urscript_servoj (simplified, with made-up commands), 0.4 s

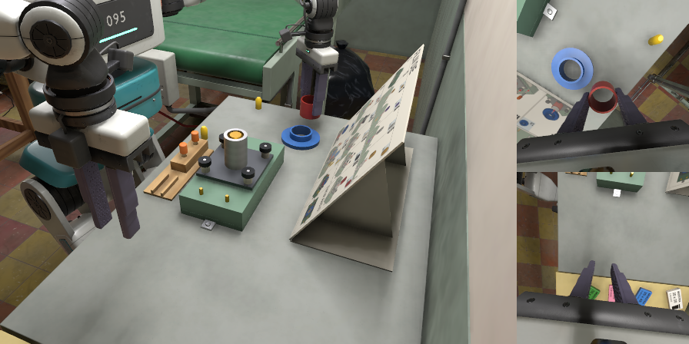R joints 133 51 -124 93 -65 91 114, 469 -321 188, 0 0 -100, 99 17 0, 35. L joints 100 67 -100 106 -86 88 -87, 436 352 56, 0 0 -100, -82 57 -1, 56. Torso joints 328. Base. Camera 836 -555 577, -42 68 -61, 84 54 2
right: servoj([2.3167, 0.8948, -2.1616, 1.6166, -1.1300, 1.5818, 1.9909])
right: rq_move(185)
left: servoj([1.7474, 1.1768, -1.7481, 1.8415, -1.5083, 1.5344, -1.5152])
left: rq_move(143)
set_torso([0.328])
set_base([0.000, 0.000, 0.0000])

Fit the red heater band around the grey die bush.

left: servoj([1.8395, 0.9957, -1.7058, 1.8951, -1.4041, 1.6081, -1.2803])
left: rq_move(163)
set_base([0.000, 0.000, -0.0001])
